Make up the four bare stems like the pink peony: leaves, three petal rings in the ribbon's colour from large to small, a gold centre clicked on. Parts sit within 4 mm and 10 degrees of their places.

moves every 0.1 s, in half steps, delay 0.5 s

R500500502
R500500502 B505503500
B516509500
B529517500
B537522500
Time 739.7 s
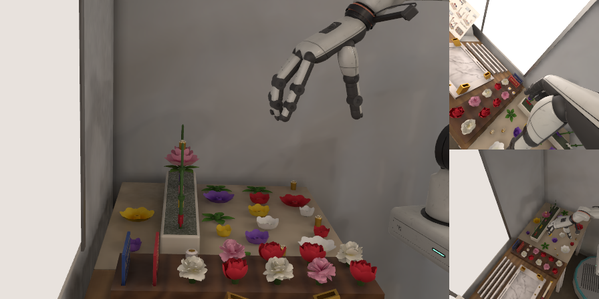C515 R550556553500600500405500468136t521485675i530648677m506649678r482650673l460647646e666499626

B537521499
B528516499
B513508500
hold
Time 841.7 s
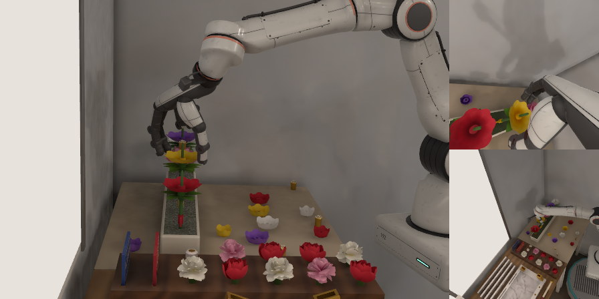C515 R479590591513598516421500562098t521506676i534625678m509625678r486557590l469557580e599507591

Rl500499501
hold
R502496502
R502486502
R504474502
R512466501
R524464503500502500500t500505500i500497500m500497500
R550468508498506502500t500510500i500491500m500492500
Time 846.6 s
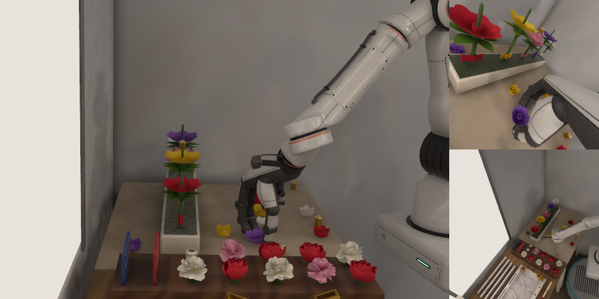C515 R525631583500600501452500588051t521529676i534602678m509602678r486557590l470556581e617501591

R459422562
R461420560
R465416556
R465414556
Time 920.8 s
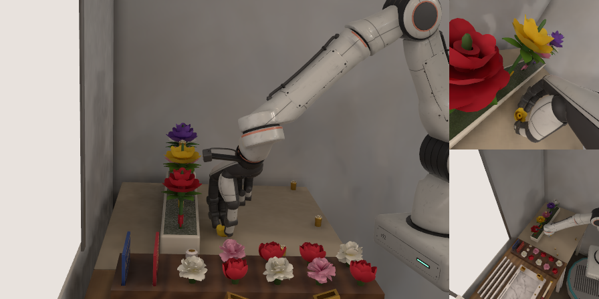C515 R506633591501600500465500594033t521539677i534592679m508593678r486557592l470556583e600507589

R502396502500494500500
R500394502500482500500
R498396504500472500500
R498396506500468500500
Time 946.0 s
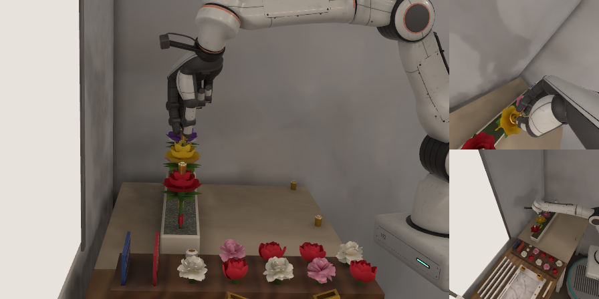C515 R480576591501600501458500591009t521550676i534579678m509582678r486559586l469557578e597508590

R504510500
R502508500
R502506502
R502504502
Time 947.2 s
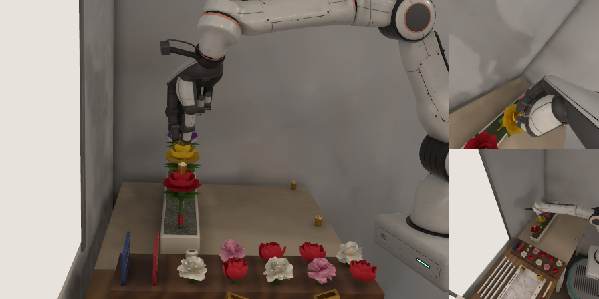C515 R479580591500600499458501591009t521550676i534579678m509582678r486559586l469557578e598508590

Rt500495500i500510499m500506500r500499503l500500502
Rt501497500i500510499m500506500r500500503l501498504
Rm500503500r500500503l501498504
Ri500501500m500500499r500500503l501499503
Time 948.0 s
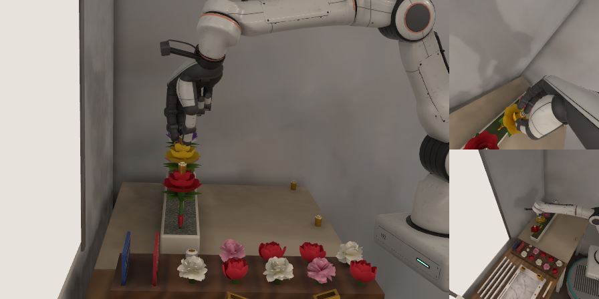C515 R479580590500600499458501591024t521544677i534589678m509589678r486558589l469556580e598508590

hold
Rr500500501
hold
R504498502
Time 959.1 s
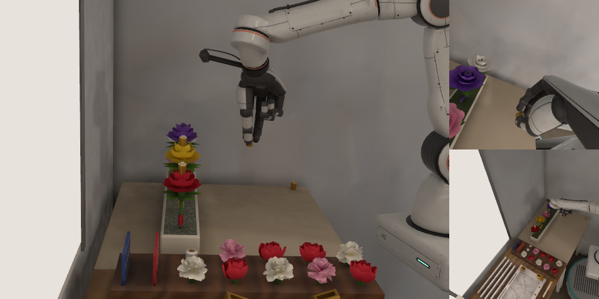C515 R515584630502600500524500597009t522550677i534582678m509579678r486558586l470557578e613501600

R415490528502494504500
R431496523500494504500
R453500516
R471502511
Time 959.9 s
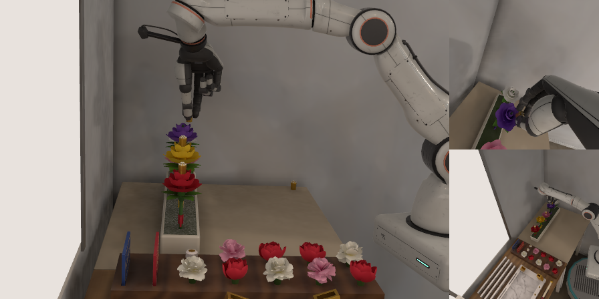C515 R479576642502600500514500599009t522550677i534582678m509579678r486558586l470557578e583517604

hold
Rt500505498i499497499m500499500
hold
R504496498
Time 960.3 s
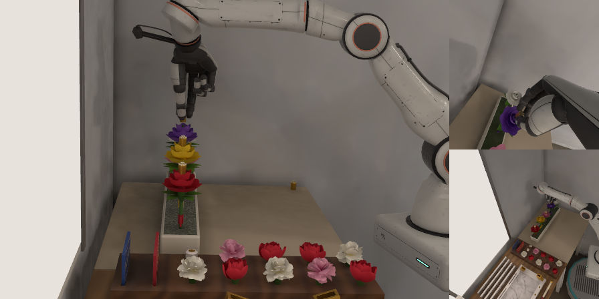C515 R476576643501600500513500599009t522550677i534582678m509579678r486558586l470557578e579520604

hold
hold
hold
R502504500
R502508500
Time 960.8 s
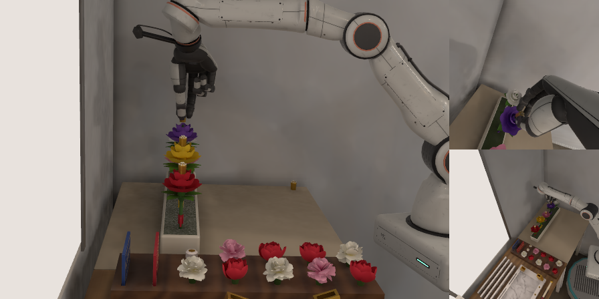C515 R476576643501600500513500599009t522550676i534582678m509580678r486558586l470557578e580520604

R502510500
R502508502
R502506502
R502506500
R502506500
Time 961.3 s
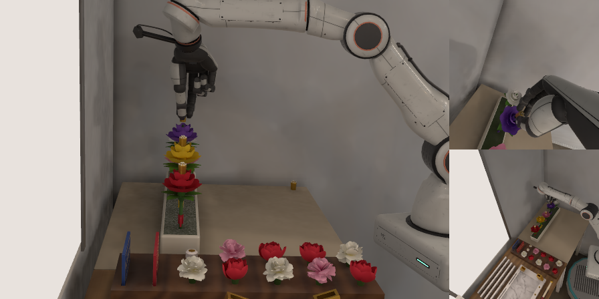C515 R476576642501600500513500599009t522550676i534582678m509580678r486558586l470557578e580519604

hold
R504500500
R504500500t501503499
Rt500501500i500499500m500499500
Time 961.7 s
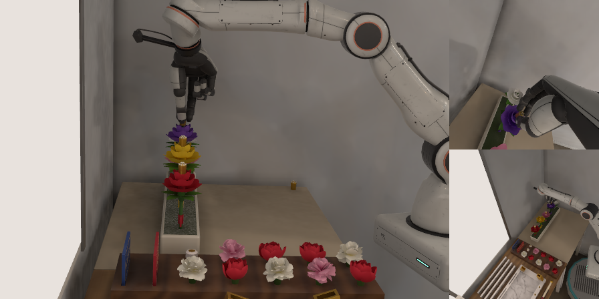C515 R476579643501600500513500599009t522550676i534582678m509580678r486558586l470557578e580519604

Rt500499500i500501500m500501500
Rt500499500i500502500m500502500
Rt500498500i500503500m500503500
Rt500498500i500503500m500503500
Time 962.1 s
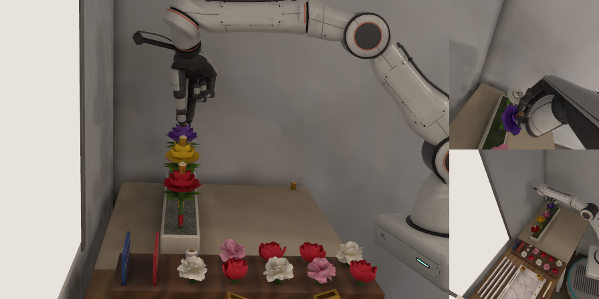C515 R476580643501600500513500599009t522550676i534582678m509580678r486558586l470557578e580519604

Rt500495500i500505500m500507500r500500501l500500501
Rt500497500m500507500r500500503l500500502
Rr500498504l501498504
Rr500499504l501498504
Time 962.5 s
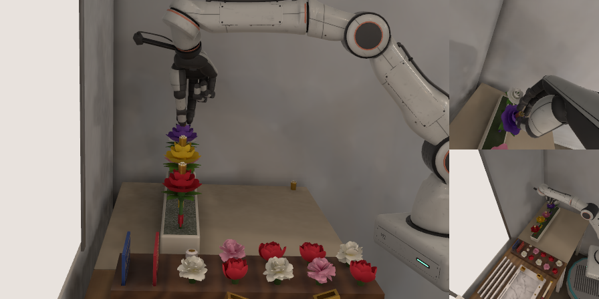C515 R476580643501600500513500599011t522549677i534583678m509580678r486558586l470557578e580519604

Rr500500503l501499503
Rr500500503l500500502
Rr500500502
hold
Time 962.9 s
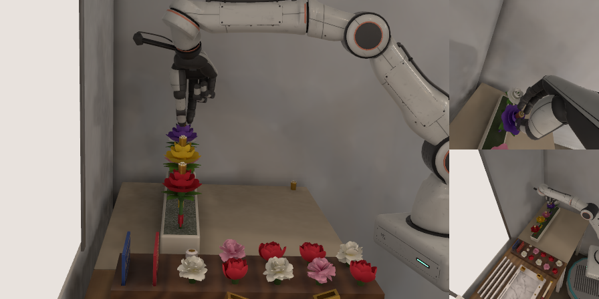C515 R476580643501600500513500599022t521545677i534588678m509587678r486558588l469557579e580519604

hold
R502486500
R502474500t500503500i500497500m500497500
R500476500t500505500i500495500m500495500
R500486498i500495500m500495500
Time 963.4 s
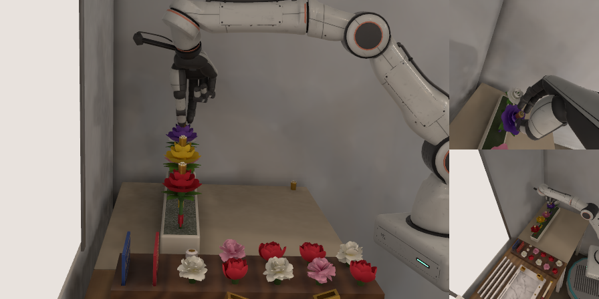C515 R476580643501600500513500599023t521544677i534589678m509589678r486557593l469555584e580519604

Rt500504500i500495500m500495500
R502498500t500502499i499498499m500499499
Rt500507498i499496499m500497498r500501498l501501498
Rt500503500i500496500m500495500r500500501l501500501
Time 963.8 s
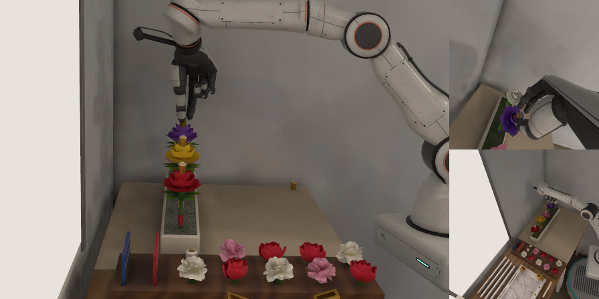C515 R476577643500600500513500599020t522546677i534587678m509587678r486557593l469555584e580519604

Rm500497501r500500501
Rt500501501i500496500m500497501l500500501
Rt500503500i500495500m500495500
Rt500504500
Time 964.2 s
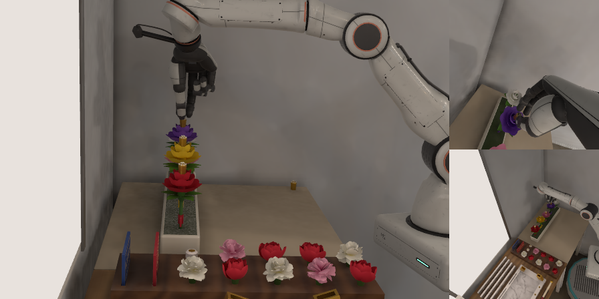C515 R476576642501600500513500599010t522551676i533581677m509583677r486557593l469555584e579520604

Rt500504500m500496500
R502502500t500503500
R502508500t500503499i499497499m500498499r500500499
R502514500t500509497i499495498m500495497r500500496l501501497
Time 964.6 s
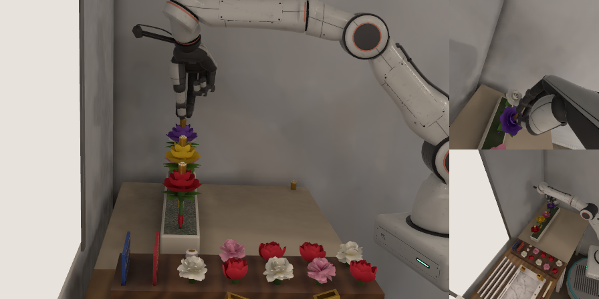C515 R476576643501600500513500599001t522554676i534576678m509578678r486557594l470555585e579520604

R502516500i499495498r500500496l501501496
R502518500t501513496i498494498m499495498r500500496l501501496
R502524500t501513495i498493498m499495498r500500496l501501496
R502528500r500500496
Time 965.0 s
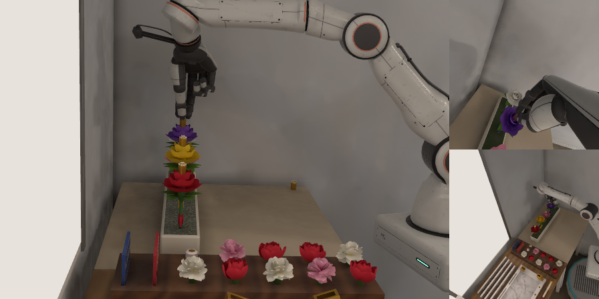C515 R476576643501600500513500599000t522558677i534574678m509573678r486557594l469555584e579520604

R500532500r500501496l500501497
R500534500r500501496l500501497
hold
Rt501512496m500497499r500501496l500501497
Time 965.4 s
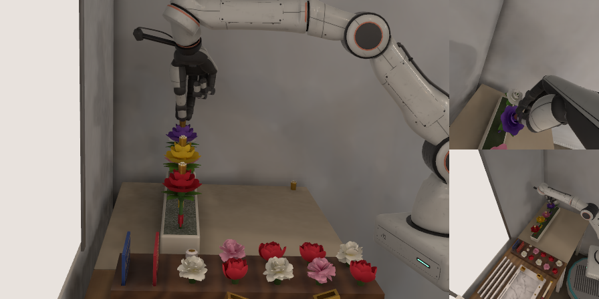C515 R476578642500600500513500599000t521559676i533572678m508571676r486557589l470557580e580519604

Rt501507498i499497499m500499500r499502498
Rt501505499i499498499m500500501r499502500l500500501
R500526500r500501503l501499503
R500512500
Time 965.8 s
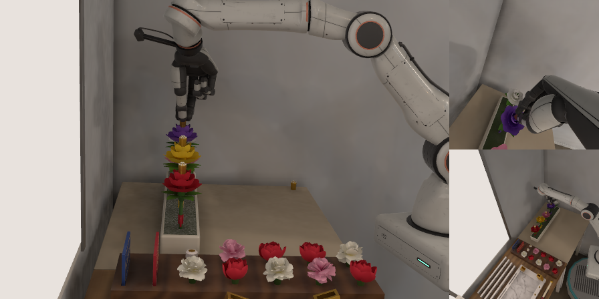C515 R476578642499600500513500599000t521558676i533571678m508570676r486558583l470558575e580519604

R500492500r500500501
R502466502l500500499
R514452507500502500500t500503499i500499500m501501500l501500500
R535456516500508502500t500495500i500507501m501508501r500499503l501498503
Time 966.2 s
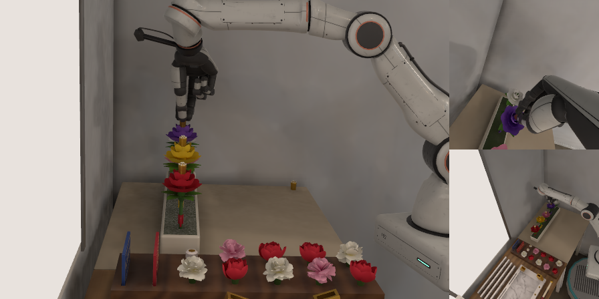C515 R476578642499600500513500599000t521558676i533572678m508570676r486560583l469558575e580519604

R557478529500516504500t500486500i501514501m500516500l501498505
R580496542502524504500t500484501i500518502m500517501r500496506l500499503
R596512549502530504500i500512500r500497505l500500502
R598524549502532506500r500499504l500500502
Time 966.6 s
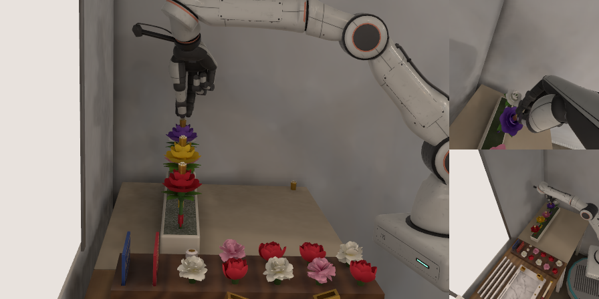C515 R476574643501600500514500599000t521558676i533572678m508571677r486559584l469558576e579520604

R596536547502534506500l500500502
R592546544504536504500r500501502l500500503
R590556542504538502500
R584562538504538504500
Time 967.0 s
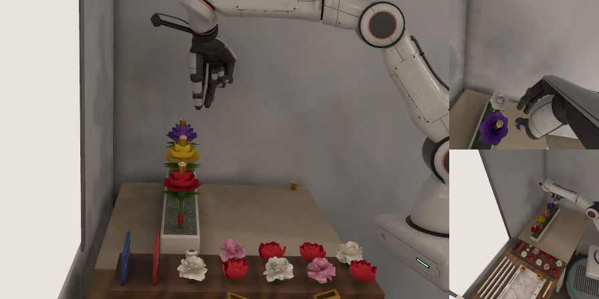C515 R492571652497600501530500595025t521543677i534590679m509590678r486555590l469556580e592511606

R580566536504538504500l501499501
R578566538506538502500
R578568540506538502500
R578568542506536502500
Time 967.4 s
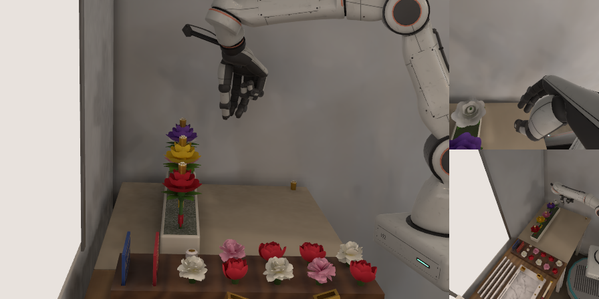C515 R509579661492600504551501586028t521542677i534591678m509591678r486556593l469556583e602505608

R576566544506534502500
R576566546506534502500
R576566544504530502500
R574568544504524500500
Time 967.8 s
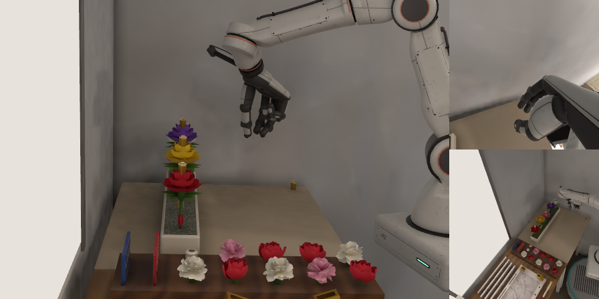C515 R526593669490599510573501568028t521542677i534591678m509591678r486556593l470555585e608503609

R564566541504516500500
R554566533
R537554522
R518538509
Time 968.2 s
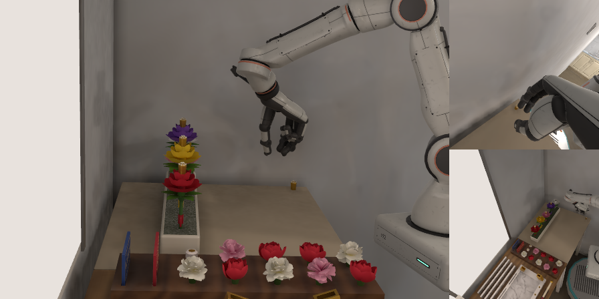C515 R543609680491598516588501547028t521542677i534591678m509591678r486556593l470555585e609503613

R504520502
hold
hold
hold
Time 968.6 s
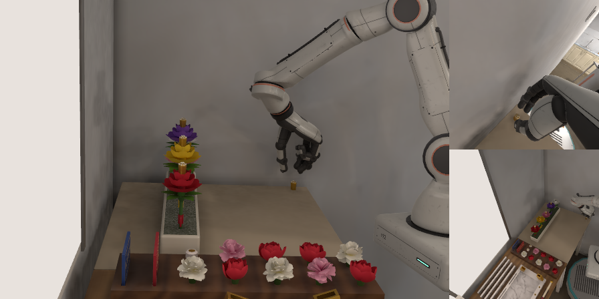C515 R556623688492598518592500538028t521542677i534591678m509591678r486556593l470555585e609504617

R500510500
R502522500
R502526498500502500500
R502520498
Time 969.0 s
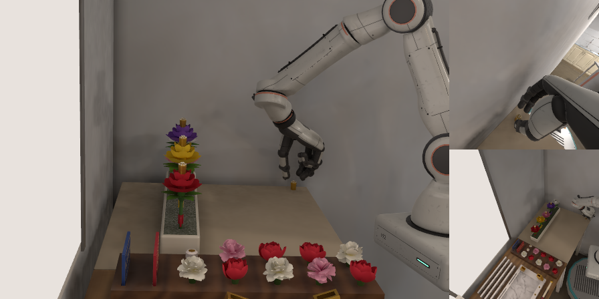C515 R557627689492598519592500539028t521542677i534591678m509591678r486556593l470555585e607505619

R500514500500500500500
R500508500
hold
R502500498
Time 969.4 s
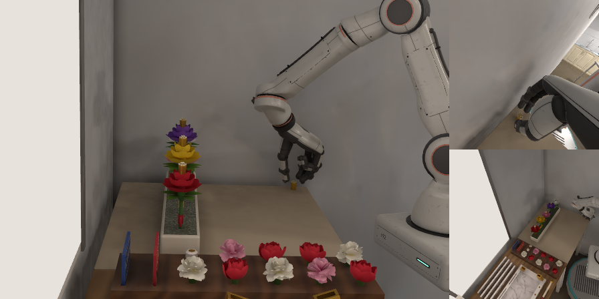C515 R558631689492598519592500539028t521542677i534591678m509591678r486556593l470555585e606506619

Rt500504500i500496500m500496500
Rt500506500i500493500m500494500
Rt500506500i500493500m500494500
Rt500505500i500493500m500494500
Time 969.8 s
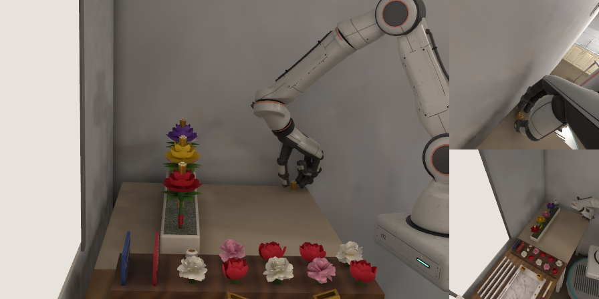C515 R557634689493598519592500538028t521542677i534591678m509591678r486556593l470555585e604507621

Rt500505500i500494500m500494500
Rt500505499i500496499m500495499
Rt500503499m500499499
Rt500504499i499497499r500501497l500501497
Rt500504499i499497499r500500496l501500496
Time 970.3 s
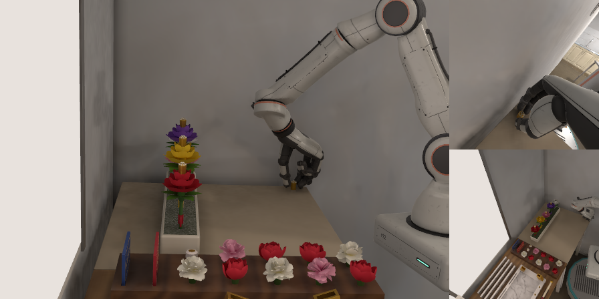C515 R558634689493598519592500538017t522547677i534585679m509585678r486556593l470555585e604507621

Rm500499499r500500496l501500496
R500496500r500501497l500501497
R500488500
R500476498t501504499r499501498l500501498
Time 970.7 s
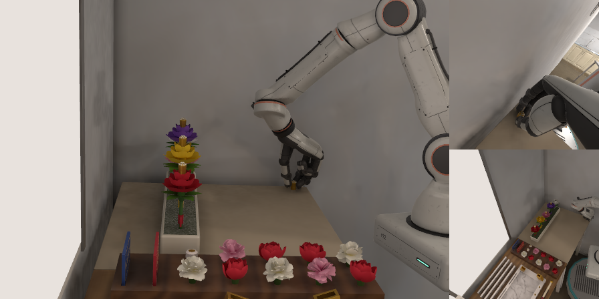C515 R558634689493598519592500538010t521550677i534581678m509581678r486557593l470555585e604507621

R496466492
R487458487500496500500
R471446475500488500500
R454434466500480500500
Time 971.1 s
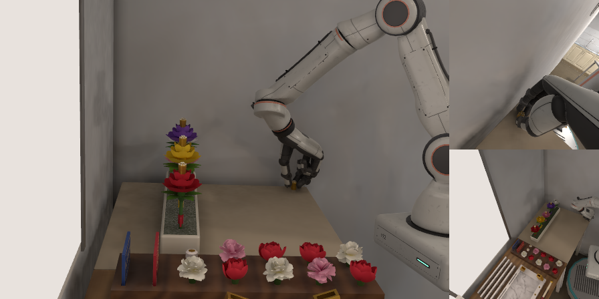C515 R557633689493598519592500538010t521550677i534581678m509581677r486557588l470556580e604507620

R442428467500474500500
R437428471500470500500
R431428479500468500500
R427430485500466500500
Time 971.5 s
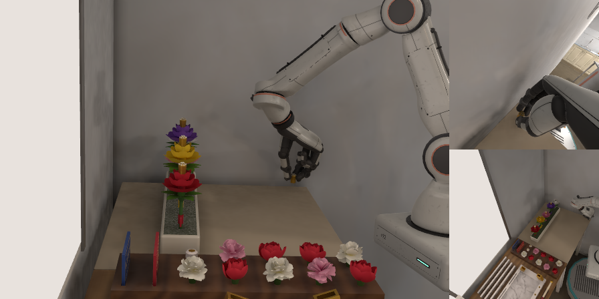C515 R556627688492598519592500539009t521550677i534581678m509581677r486558587l469557578e607505618

R424432492500466502500
R424436496500466502500
R422442498500464502500
R418448496500464502500
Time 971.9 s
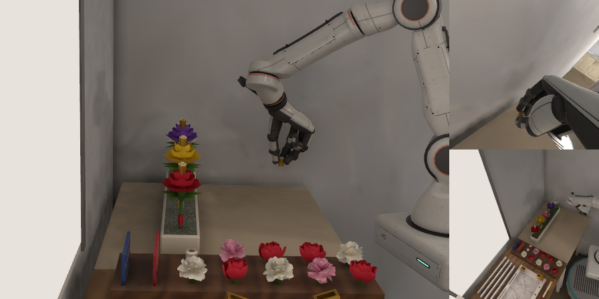C515 R544612681489598517583500555009t521550677i534581678m509581677r486558587l469557578e611502612

R412454494500466502500
R409462490500466502500
R405470487500466502500
R403478483500466504500
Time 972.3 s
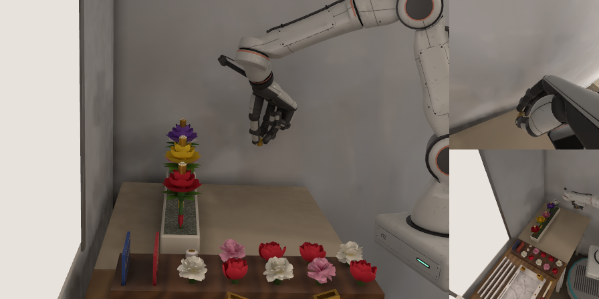C515 R527597679486598513567499575009t521550677i534581678m509581677r486558587l469557578e611502610

R403486477500468504500
R405490475500470504500
R417498476500476504500
R431502481500480504500
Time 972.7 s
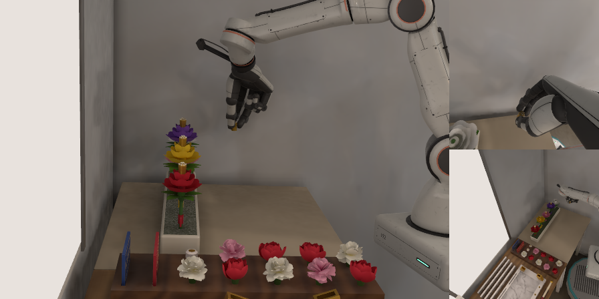C515 R505586677483598508542500591009t521550677i534581678m509581677r486558587l469557578e603505611

R453506486
R474506491500496504500
R490504494
R500502498500500502500
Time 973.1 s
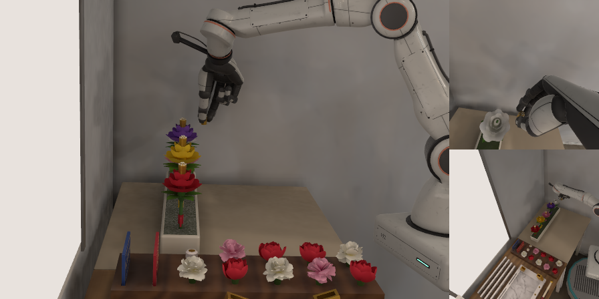C515 R486583672482598504522500597009t521550677i534581678m509581677r486558587l469557578e596509612

R504500500
hold
R502498500
R502502500
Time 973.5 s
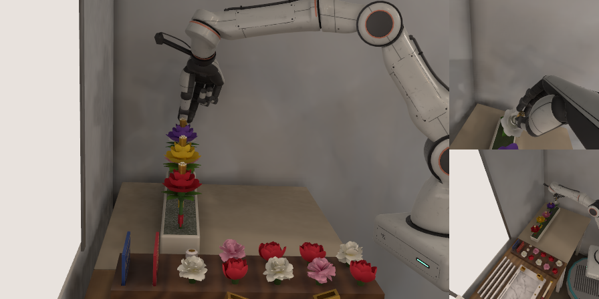C515 R475585669481598503513500599009t521550677i534581678m509581677r486558587l469557578e589513612

R502506500
R502508500
R502508500
R502508500
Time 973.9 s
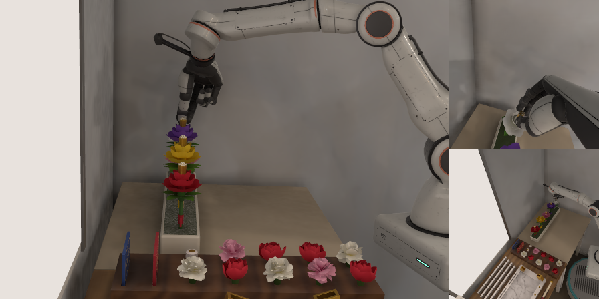C515 R475585668480598503513500599009t521550677i534581678m509581677r486558587l469557578e589513612

R502506500
R504504500
R504502500
R502500500
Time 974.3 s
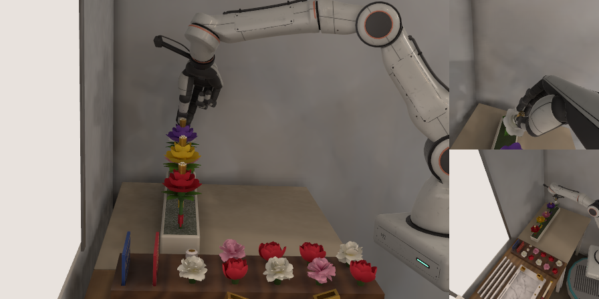C515 R474587668480598503513500599009t521550677i534581678m509581677r486558587l469557578e589513612

R502500500t502503499r500501499
Rt501501500i500499500m500500501r500501500
Rt500499500i500501500m500501500r500500501
Ri500501500m500502500r500499500
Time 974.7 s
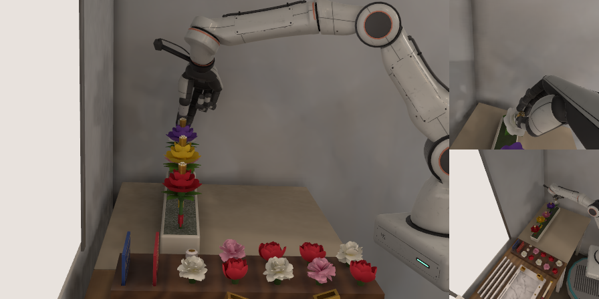C515 R475588668480598503513500599009t521550677i534581678m509581677r486558587l469557578e589513612

Rt500498500i500502500m500503500
Rt500497500i500503500m500504500
Rt500494500i500507500m500507501r500500501l500500501
Rm500508501r500500503l500500502
